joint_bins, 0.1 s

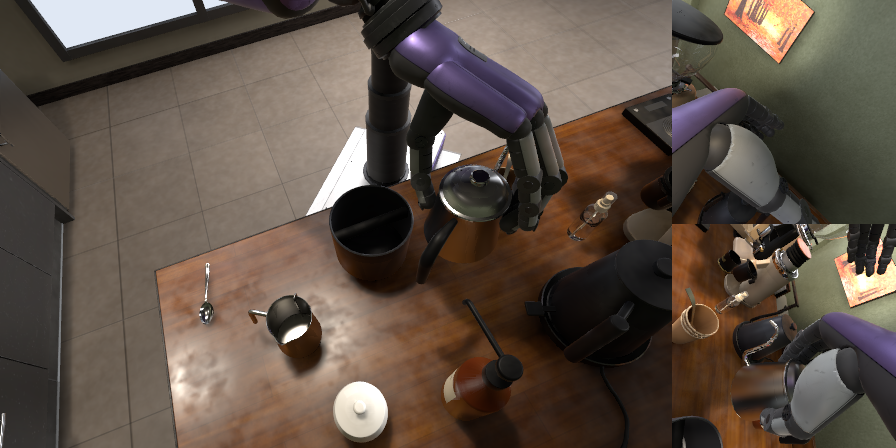R joints 101 -3 -86 80 87 -48 -20, 694 352 258, 39 15 -91, -18 98 9, 89, tips 27 28 218, 37 144 219, 7 143 219, -22 137 213, -48 153 191. L joints 10 96 29 144 54 -99 160, 613 605 519, 92 -10 -37, -6 -99 13, 168, tips 26 19 216, 37 -182 218, 7 -183 219, -22 -184 213, -49 -181 180. Torso joints 475. Camera 1045 343 721, -45 -28 -85, -41 91 -8

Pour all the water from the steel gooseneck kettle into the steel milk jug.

132 133 127 128 131 127 129 113 128 128 128 128 128 128 128 128 128 128 128 128 128 128 128 129 130 129 127 130 128 128 255 128 128 128 128 128 128 128 128 128 128 128 128 128 128 128 124
